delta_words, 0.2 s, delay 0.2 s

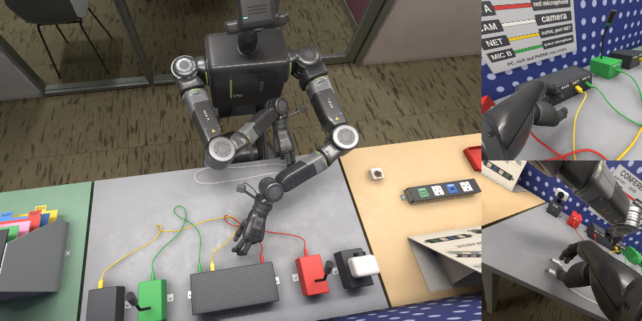R 218 980 501, 20 96 -20, 12 -23 -97, 23, tips 16 45 122, 21 83 125, 4 83 125, -9 33 68, -19 34 60. L 3 959 165, -50 84 -22, 2 26 96, 23, tips 17 -47 122, 21 -85 126, 3 -85 125, -9 -33 67, -19 -34 60. Base. Camera 1851, 2 90 44, 100 -2 0

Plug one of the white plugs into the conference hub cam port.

R left 2 down 5 near 1 tipaway 0 close 1t500500500i500499500m500500500r500500500l500501500 L left 1 close 1t500500500i500500501m500499500r500501500l500500500 B500500500
